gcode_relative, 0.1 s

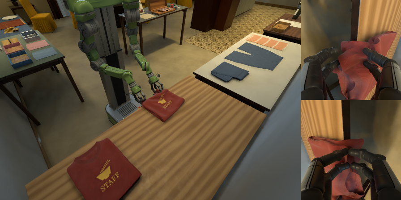R 508 -108 807, 67 0 -74, -74 0 -67, 0, tips 19 -11 140, 18 3 137, -18 7 139, -18 -9 139. L 516 92 808, 67 1 -74, 74 0 67, 53, tips 18 34 146, 18 -35 146, -18 -35 146, -18 40 147. Base. Camera 1178 -639 1694, -51 48 -71, 70 72 -2

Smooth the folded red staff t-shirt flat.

T1 G91 G1 X1.2 Y0.1 Z0.6
T1 M100 (thumb) 0.0 -6.9 3.7
T1 M100 (index) 0.0 10.0 5.6
T1 M100 (middle) 0.0 10.4 5.8
T1 M100 (ring) 0.0 -9.5 5.2
T2 G91 G1 X1.1 Y0.3 Z1.0 A0.0 B0.0 C0.0 S46.8
T2 M100 (thumb) 0.0 -1.2 0.0
T2 M100 (middle) 0.0 1.3 0.0
